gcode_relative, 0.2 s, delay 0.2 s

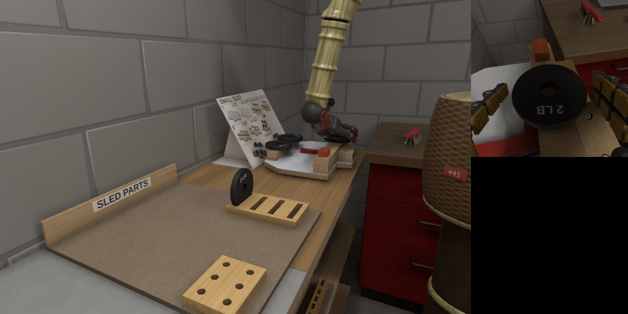R 195 -485 97, -75 -46 -47, -53 85 1, 122. Base. Camera 987 504 390, -32 -90 -29, -94 34 -3

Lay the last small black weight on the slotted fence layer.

G91 G1 X32.4 Y20.8 Z12.3 A2.8 B-5.7 C-4.1 S128.3
